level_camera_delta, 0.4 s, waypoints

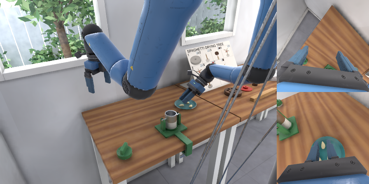R 222 488 879, -71 70 -14, -19 0 98, 27. L -193 301 725, -5 99 9, 55 -5 83, 94. Camera 532, -3 43 90, 100 7 0

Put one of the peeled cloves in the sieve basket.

R490518496500500500500
